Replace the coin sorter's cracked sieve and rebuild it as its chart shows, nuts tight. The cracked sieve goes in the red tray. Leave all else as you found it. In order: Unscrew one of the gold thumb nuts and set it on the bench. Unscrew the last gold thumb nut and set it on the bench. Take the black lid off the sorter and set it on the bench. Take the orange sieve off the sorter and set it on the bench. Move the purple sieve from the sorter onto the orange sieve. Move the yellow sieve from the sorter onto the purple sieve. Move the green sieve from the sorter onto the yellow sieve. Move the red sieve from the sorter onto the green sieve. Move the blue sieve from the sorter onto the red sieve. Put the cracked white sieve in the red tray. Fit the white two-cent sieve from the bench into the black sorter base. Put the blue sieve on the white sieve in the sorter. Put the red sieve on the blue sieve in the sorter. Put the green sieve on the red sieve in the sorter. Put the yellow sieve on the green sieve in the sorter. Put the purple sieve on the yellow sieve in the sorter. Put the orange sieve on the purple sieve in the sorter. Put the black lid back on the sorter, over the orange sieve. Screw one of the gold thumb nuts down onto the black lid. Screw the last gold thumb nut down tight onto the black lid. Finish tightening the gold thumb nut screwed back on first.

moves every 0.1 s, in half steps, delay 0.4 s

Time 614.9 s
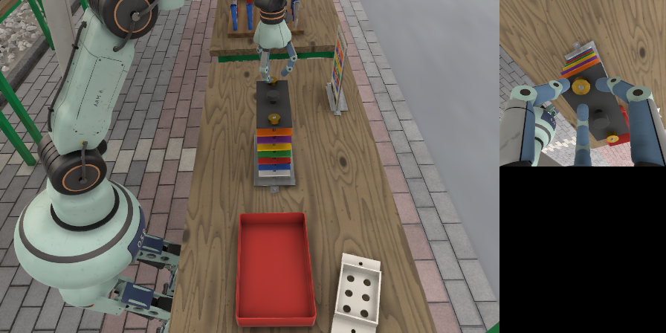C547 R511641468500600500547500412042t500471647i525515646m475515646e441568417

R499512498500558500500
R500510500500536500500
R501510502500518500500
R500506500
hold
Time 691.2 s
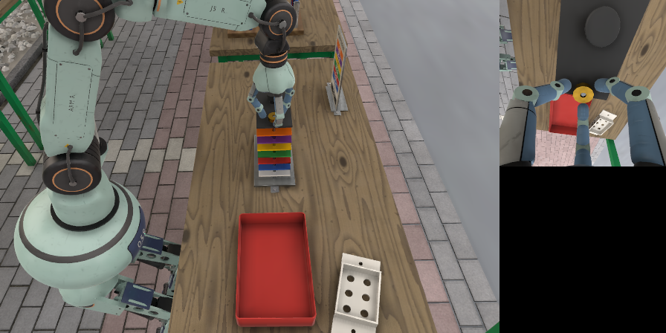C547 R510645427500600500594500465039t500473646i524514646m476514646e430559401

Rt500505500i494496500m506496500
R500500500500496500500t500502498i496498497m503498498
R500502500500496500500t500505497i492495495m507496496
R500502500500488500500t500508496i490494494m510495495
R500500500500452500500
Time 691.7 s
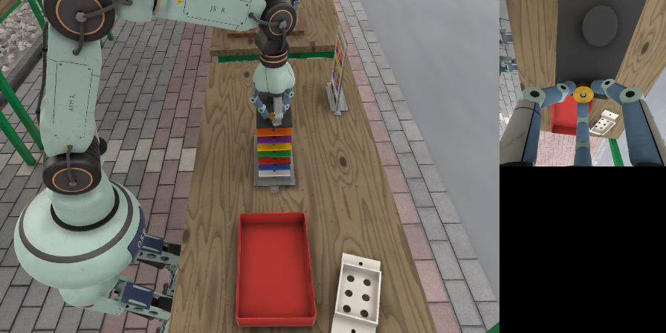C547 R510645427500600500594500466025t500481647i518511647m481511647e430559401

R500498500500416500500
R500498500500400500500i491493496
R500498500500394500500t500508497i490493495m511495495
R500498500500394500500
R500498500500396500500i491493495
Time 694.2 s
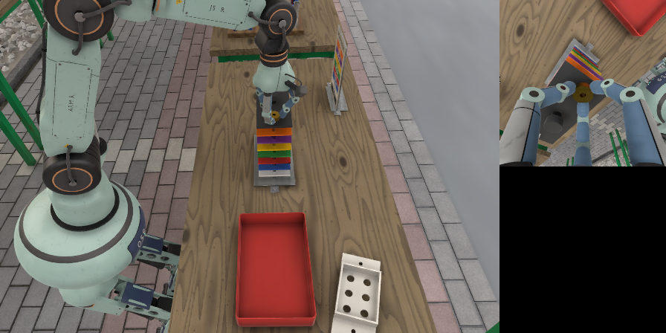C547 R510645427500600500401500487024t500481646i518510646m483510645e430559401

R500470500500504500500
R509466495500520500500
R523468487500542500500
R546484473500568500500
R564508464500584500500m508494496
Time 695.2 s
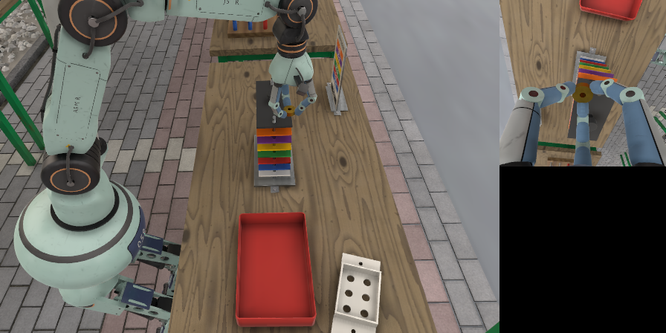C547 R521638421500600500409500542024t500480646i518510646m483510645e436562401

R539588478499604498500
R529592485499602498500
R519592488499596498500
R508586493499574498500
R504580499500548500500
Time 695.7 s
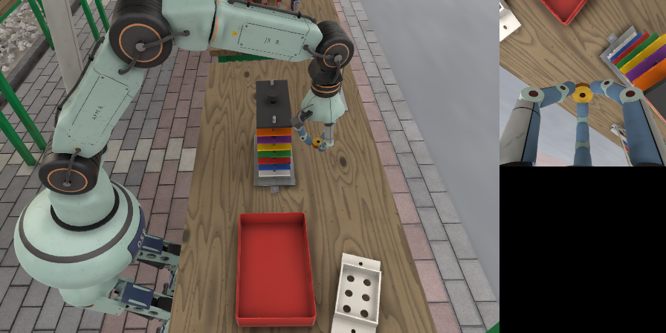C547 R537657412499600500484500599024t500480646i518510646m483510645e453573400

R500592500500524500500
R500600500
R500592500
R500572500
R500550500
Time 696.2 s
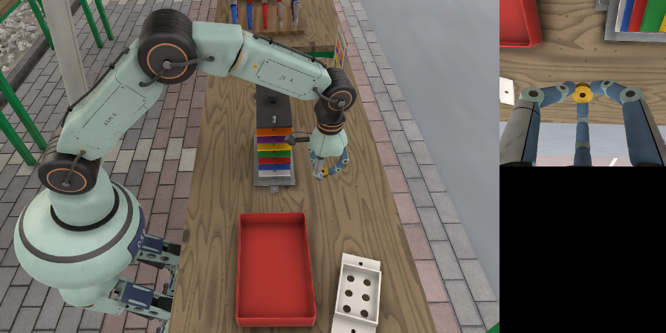C547 R541682410499600500550501586024t500480646i518510646m483510645e462582400

R498532501
R500514500
hold
R500500500
hold
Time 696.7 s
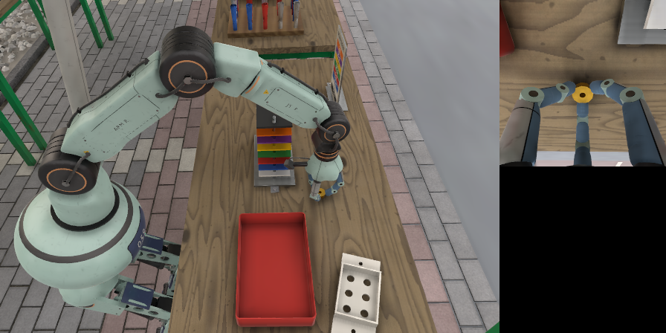C547 R541702410500600500551500586024t500480646i518510646m483510645e469590401

Rt500507497i493495497m506495497
Rt500502499i498498499m502498499
R500496500t500499500i501501500m499501500
R500482500t500497500i503502500m498502500
R500464500t500495500i504502500m496503500
R500438500t500492500i506503500m494503500
R498414501t500494501m495503501
R495400504
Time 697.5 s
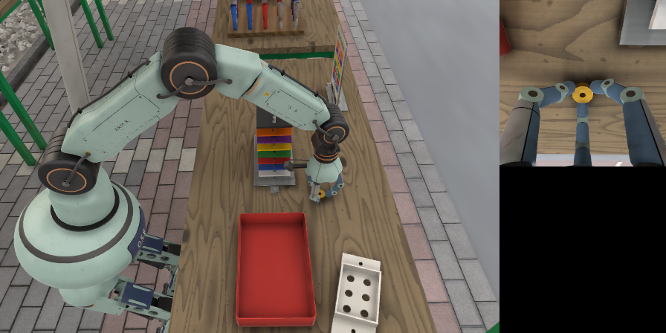C547 R541702410500600500551500586026t500479646i519510646m482510646e469591401

R494396508
R488396516
R482400522i500501501
R476400530
R468404539
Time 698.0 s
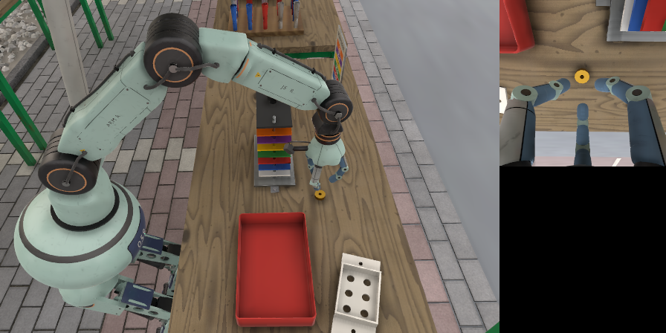C547 R541684410500600500551500586040t500471647i525514646m476514646e463583401

R462412547
R458418555
R452426561
R448436564
R444446571
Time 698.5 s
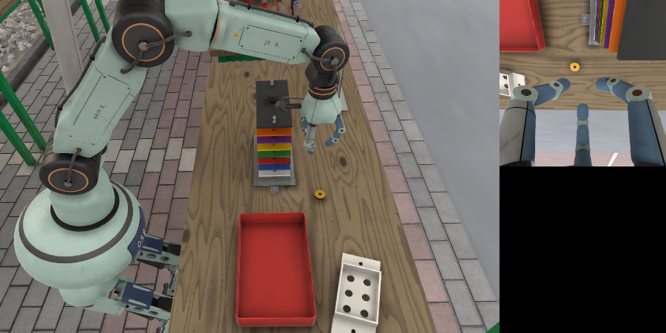C547 R535656417500600500551500586042t500471647i525515647m476514646e452572402

R441458574
R442476572
R450498563
R467524543
R485544519
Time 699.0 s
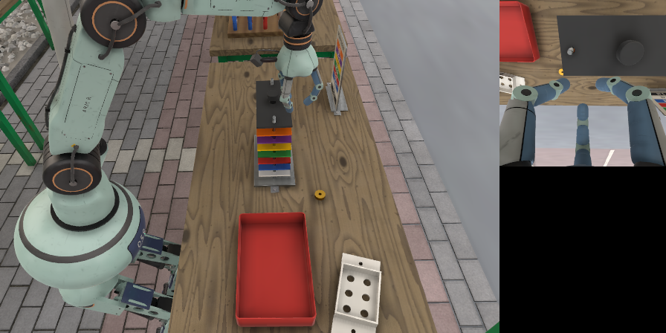C547 R522637434500600499551500586042t500471647i525515647m476514646e440565405

R495548506
R498540501
R500522500
R500508500
hold
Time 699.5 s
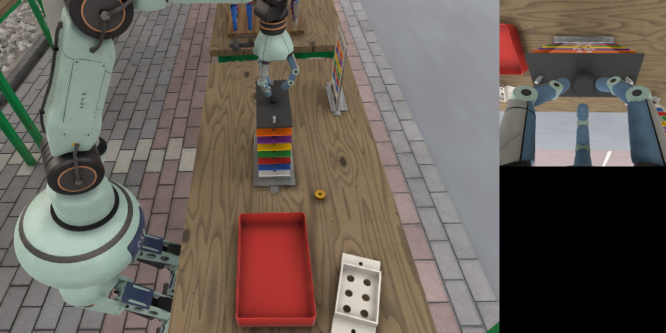C547 R510639448500600499551501586042t500471647i525515647m476514646e435562407

hold
R501498502t500506500i495497500m504498500
hold
Rt500506500i495497500m504497500
Rt500506500i495497500m504497500
Rt500506500i495497500m504497500
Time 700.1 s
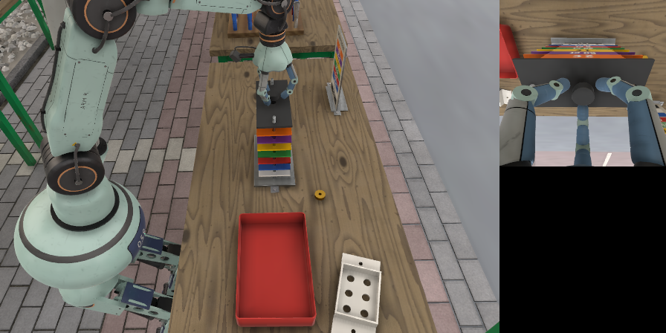C547 R510644448500600500551500586041t500471647i525515647m476514646e436563408

Rt500500499i495497499m504498500
Rt500504498i496498498m503498498
Rt500508496i491495495m509495495
Rt500513495i487492493m513493493
Rt500513495i486492493m514492494
Rm513492494
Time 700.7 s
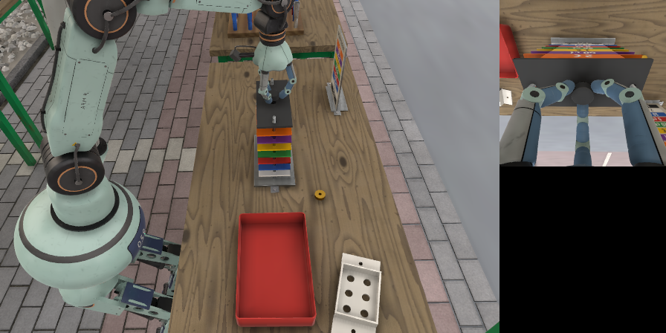C547 R510644448500600500551500586028t500478647i519511648m480511647e436563408

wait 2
R501488502
R501476502
R500460500
R498448499
R483448493
R466456483
R439478472
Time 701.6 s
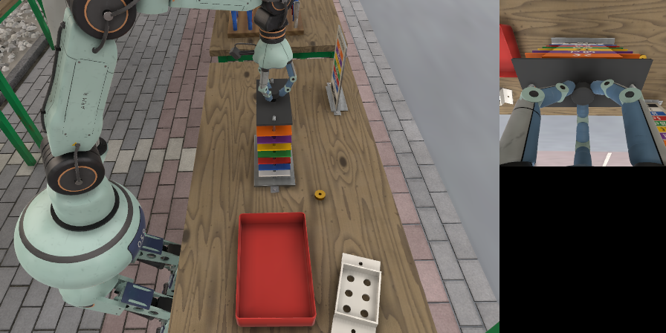C547 R510642448500600500551501586026t500479647i517511647m481511646e435562408

R420502464
R412530460500502500500
R417550462
R427564466i487490493
R437574471
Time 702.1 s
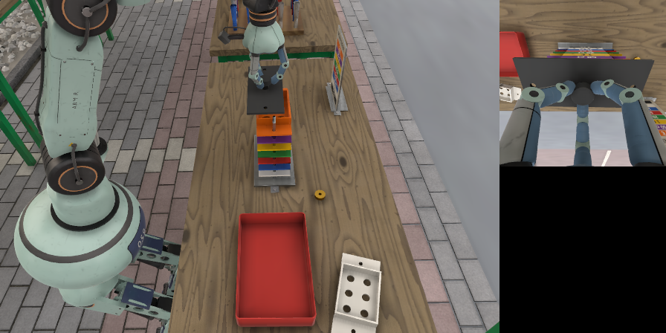C547 R503631445500600500551500586026t500480647i517511647m481511646e427558403

R446584475
R454590479
R463594482
R469598487
R476600491
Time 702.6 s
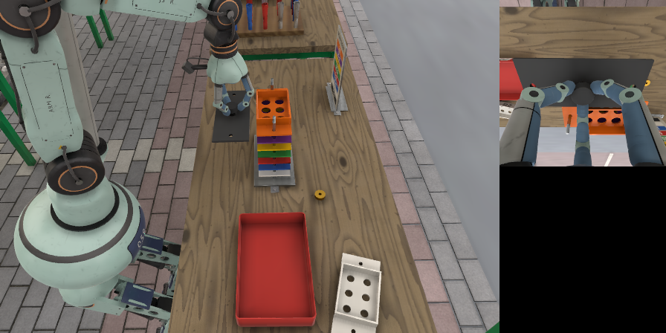C547 R482645435501600500551500586026t500479647i518510647m481511646e411553394

R483600493
R490594495
R493584496
R495566497
R498544499
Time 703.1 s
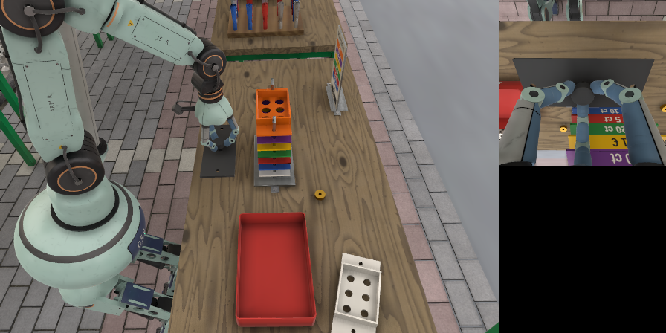C547 R472672431500600500552500586026t500479647i518510647m481511646e414554396

R500522500
hold
hold
hold
R498512501
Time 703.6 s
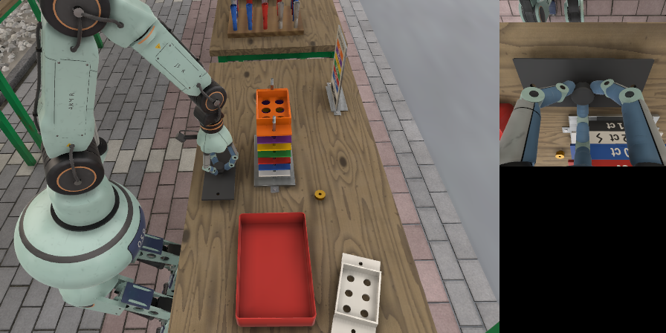C547 R470693429500600500551500586026t500479647i518510647m481511646e428559403

R498524499
R500526500
R500520500
R500512500
hold
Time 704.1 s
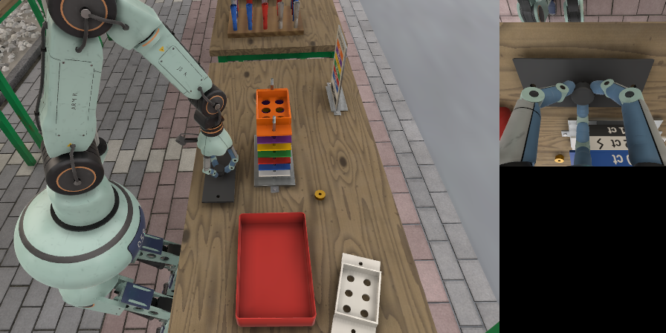C547 R470695430500600500552500586026t500479647i518510647m481511646e429559403

hold
Rt500506498i493495497m507495497
R500498500t500501500i499500500m501500500
R500484500t500498500i502501500m498501500
R500466500t500496500i503502500m496502500
R500440500t500489499i509505499m491505499
R498418501t500478500i519511500m481511500
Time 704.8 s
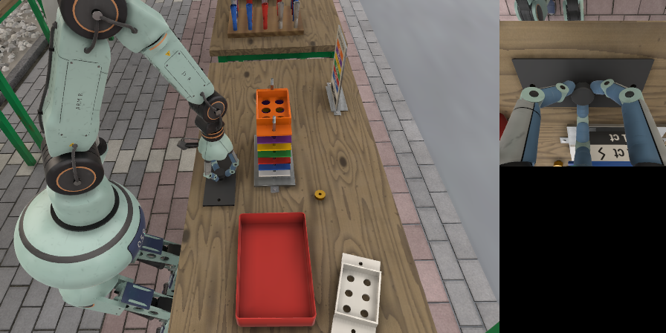C547 R470699429500600500551500586026t500479647i518510647m481511646e433561405

R498404501t500470500i527515500m473515500
R499398498t500465500i532518500m468518500
R502394499t500463499i534519499m466519499
R500396500t500473499i526515499m475515499
R505398503
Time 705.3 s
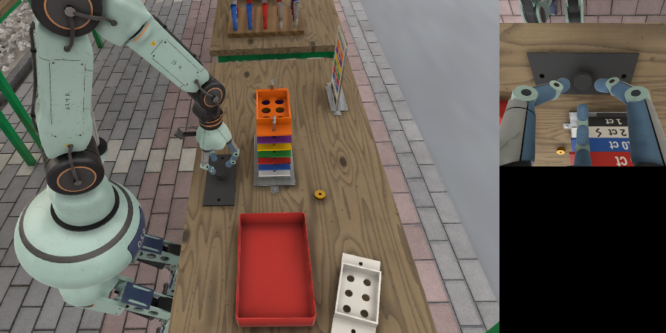C547 R470686430500600500552500586048t500467647i527516647m472516646e423556400

R512402507t500494499
R532412517t500498500
R555422529
R574440538
R584454543500498500500
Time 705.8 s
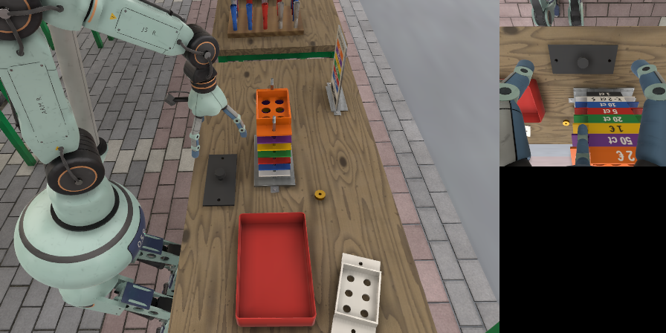C547 R470658430501600500551500586142t500420647i570540647m430541646e405552391

R589472546
R592490547
R587512545
R570536537
R544558522
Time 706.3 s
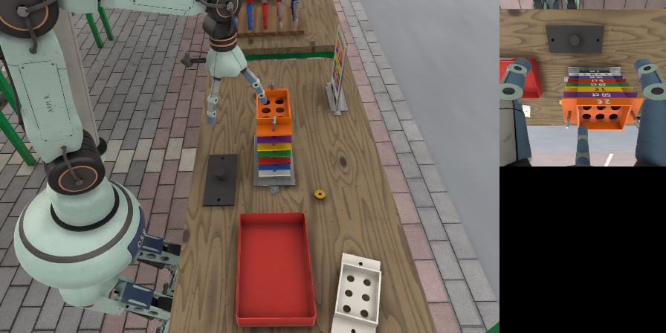C547 R485638438500600500551500586142t500417647i571541647m429541646e413554395

R519570509
R505562503
R500544500
R500522500
hold
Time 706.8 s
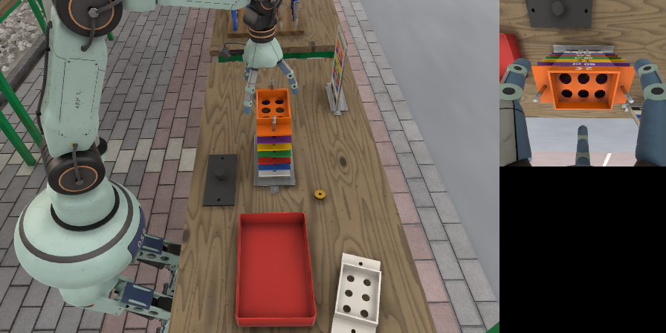C547 R505644448499600500551501586142t500418647i571541647m429541646e431560406

R500500500
hold
Rt500506500i495497500m506497500
Rt500512500i489494500m511493500
Rt500512500m511494500
Rt500509500i491495500m510494500
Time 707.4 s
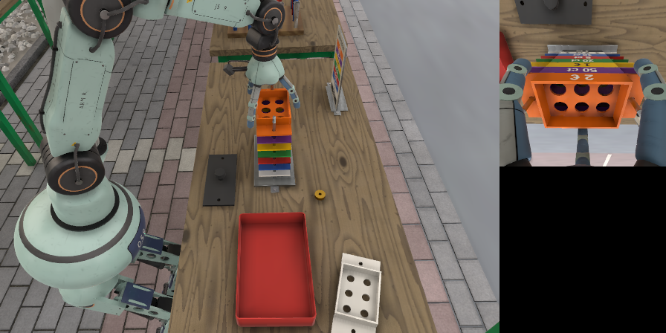C547 R505654448500600500551500586142t500418647i571541647m429541646e434562407

Rt500506500i491494500m502499500
Rt500505500i490494500m499501500
Rt500506500i501501500
Rt500508500
Rt500508500
Rt500508500
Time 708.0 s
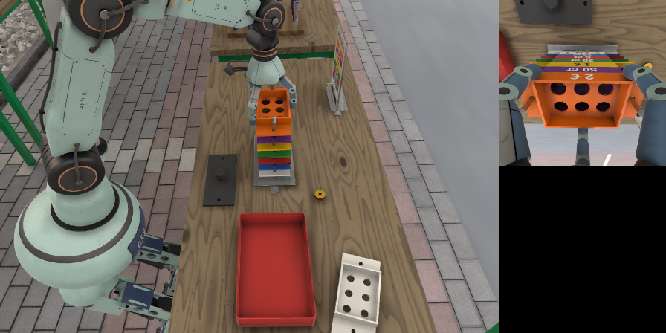C547 R506654448500600500551500586120t500432647i558533647m440535646e434562407

Rt500498500i497498500m504497501
Rt500502501i490494501m511493502
Rt500507501i485491501m517489503
Rt500511501i486493501m517490502
Rt500512500m517489502
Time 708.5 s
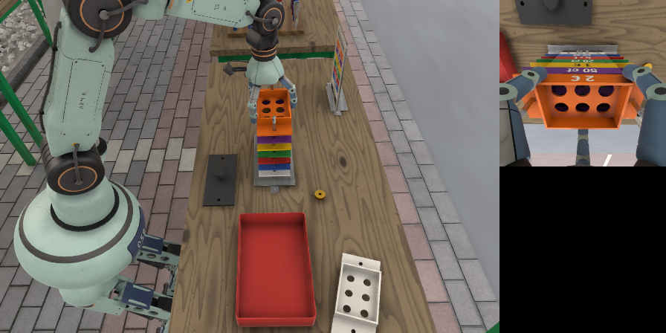C547 R505654448500600500551500586118t500439647i559534647m438537646e434562407

Ri490499500m518489502
Rm517488502
Ri490500500
hold
Ri490501500m516487502
R500492500t500509500i489496500m518489502
R500480500
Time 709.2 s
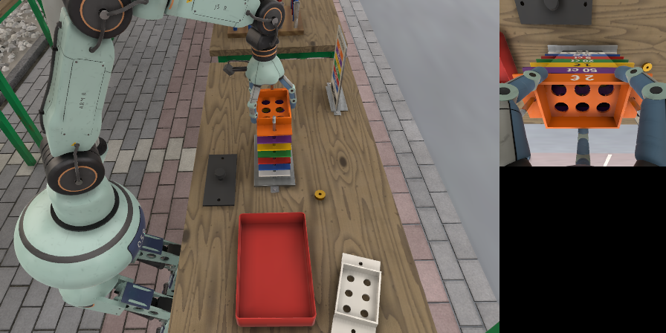C547 R505654448500600500551500586110t500439647i551527648m440536647e434562407

R500464500
R502452499
R502442499
R499434502
R490438514
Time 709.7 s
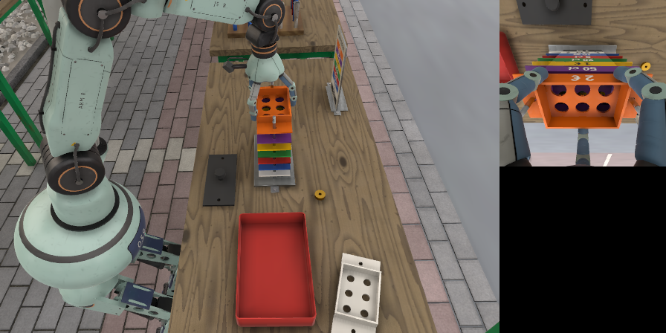C547 R505651448500600500551500586109t500439647i550526648m439536647e434561407

R476448530
R456476553
R440504571i490500500m517488502
R433530577
R435546574
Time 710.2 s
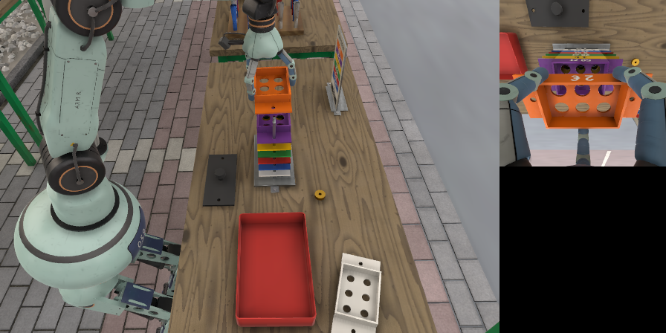C547 R504635450500600500551500586108t500440647i550525648m440536647e430560406

R440560571
R443568567
R448578562i489501500m517487502
R452584556
R460590548
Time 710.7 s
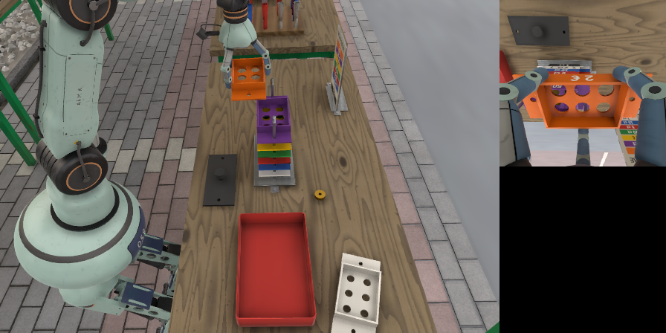C547 R488640469501600499551500586108t500440647i550525648m440536647e427559409

R464594540
R471600534
R478602525
R484604517
R491596511502502499500
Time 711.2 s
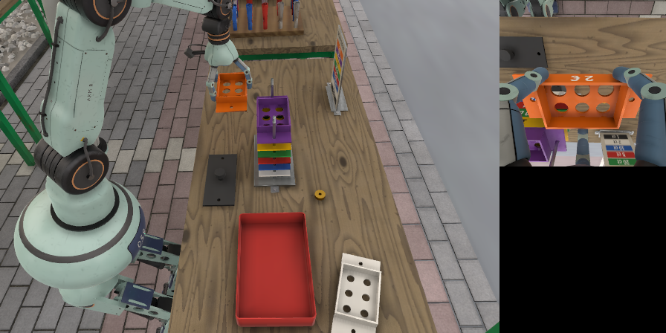C547 R474663484500600499551500586108t500440647i549525648m439536646e430562419

R497574503
R500548500i491498500m518489502
R500522500
R500506500
hold
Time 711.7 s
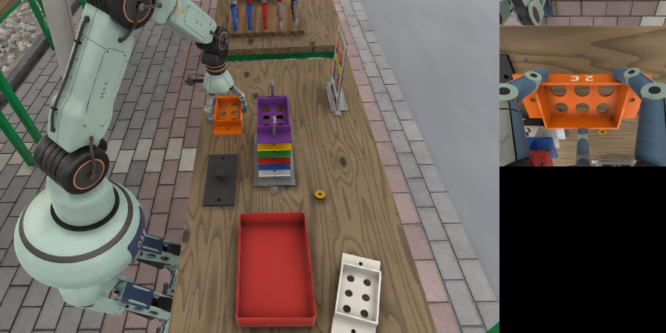C547 R470690490500600500551500586108t500440647i549525648m439536646e436570431

hold
R498514501
R496530501
R499534502500502500500
R501526502
R500514500i490500500m517488502
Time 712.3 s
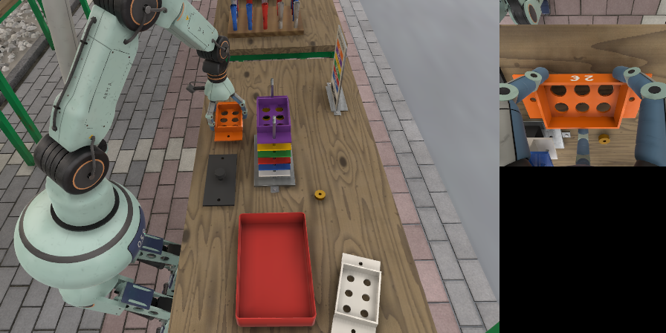C547 R470695490500600500551500586108t500440647i550524648m439536646e438573434

hold
hold
Rt500505500i493500500m513491502
Rt500502500i497500500m504497501
R500500500t500499500i501501500m499501500
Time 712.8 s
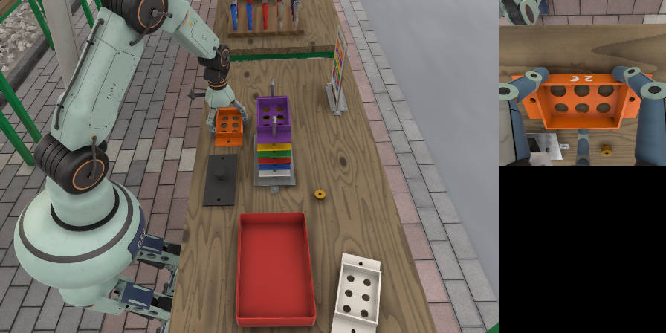C547 R469702490500600500552500585107t500441647i550524648m439536646e441576437

R500496500t500497500i503502500m498502500
R500484500t500495500i505503500m497502500
R500466500t500480499i521514499m491505500
R500442500t500481500i520514499m492503500
R499420498i514511499m496502501
R501408498t500495500i504505499m500499501
R505402494
R509398489
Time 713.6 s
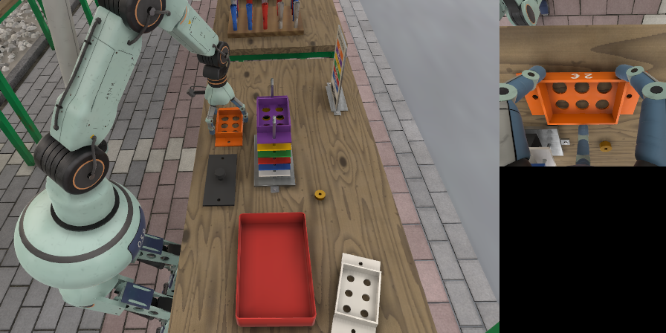C547 R469698490500600500552500585123t500433647i557529648m433540646e439574435

R512398484
R518402478
R525408472
R535412462
R540420454
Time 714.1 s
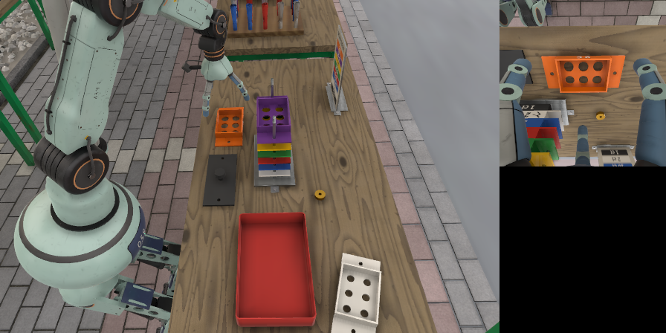C547 R470673489501600500552499585142t500418647i571540647m429541647e432565424

R548432444
R555444435498498501500
R561462431
R563478426
R565498424
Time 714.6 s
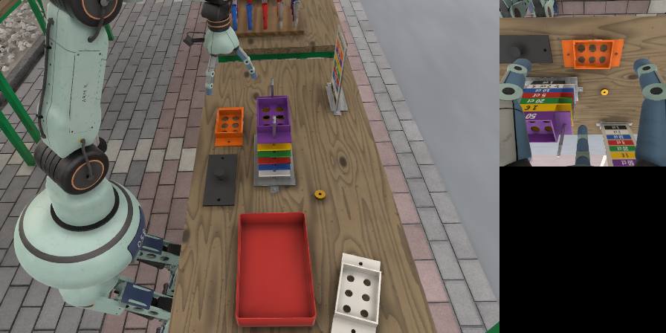C547 R478648480500600501552499585142t500418647i571541647m429541647e427560414

R565516424
R559538434
R550556443
R531568465
R514572483
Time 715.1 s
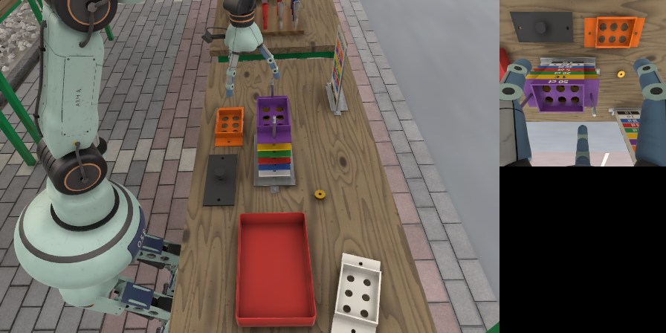C547 R495639460500600500551500586142t500418647i571541647m429541647e428559407

R503560497
R500540500
R500522500
hold
hold
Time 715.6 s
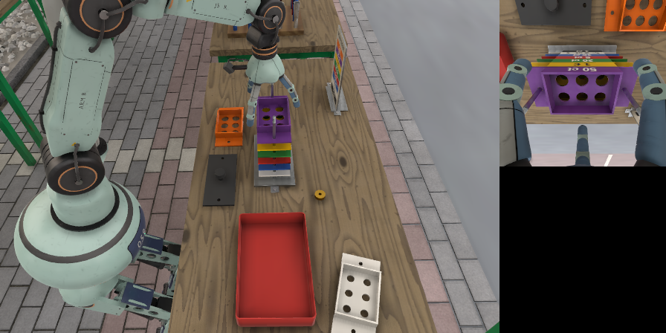C547 R505655448500600500551500586142t500418647i571541647m429541647e435562407

hold
Rt500512500i490495500m511494500
hold
Rt500511499i491495499m509495499
Rt500507499i492495499m508495499
Rt500506500i491495500m509495500
